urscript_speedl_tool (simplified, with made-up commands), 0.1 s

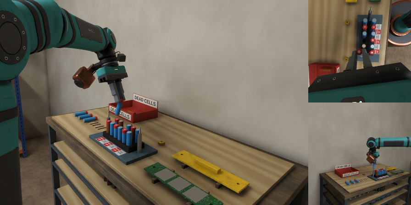R -119 209 806, 32 92 -23, -55 -1 -83, 17. Base. Camera 377, 1 26 97, 100 -5 0

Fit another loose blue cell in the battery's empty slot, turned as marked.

speedl(in_tool([0.055, 0.023, 0.045, -0.29, 0.52, 0.44]), a=5)
rq_move(238)
set_base([0.000, 0.000, 0.00])
